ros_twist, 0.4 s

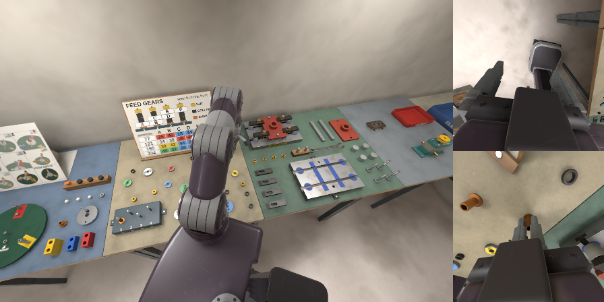R 107 -632 28, 0 0 -100, -18 -98 0, 12. L 356 282 237, 0 0 -100, 0 -100 0, 94. Base. Head -72 54. Camera -37 -71 827, 18 -55 -81, -95 -30 0

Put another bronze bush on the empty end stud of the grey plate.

right_twist: {linear: {x: 0.027, y: 0.024, z: 0.055}, angular: {x: 0.00, y: 0.00, z: 0.00}}
right_gripper: {position: 0.000}
left_twist: {linear: {x: 0.000, y: 0.000, z: 0.000}, angular: {x: 0.00, y: 0.00, z: 0.00}}
left_gripper: {position: 0.094}
cmd_vel: {linear: {x: 0.000, y: 0.000}, angular: {z: 0.000}}
head: {pan: 0.00, tilt: 0.00}
